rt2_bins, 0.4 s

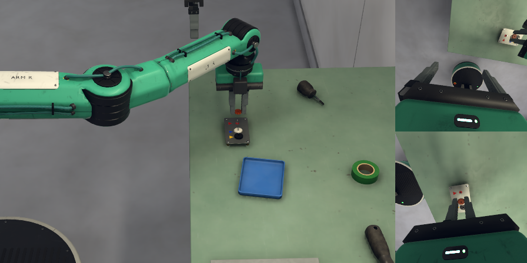R 753 41 914, 1 0 -100, 100 2 1, 16. L 648 231 1052, 0 0 -100, 0 -100 0, 110. Camera 644 -1241 1935, 0 76 -65, 100 -2 -1

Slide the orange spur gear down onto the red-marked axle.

0 128 138 118 127 128 128 255 128 128 128 128 128 128 0
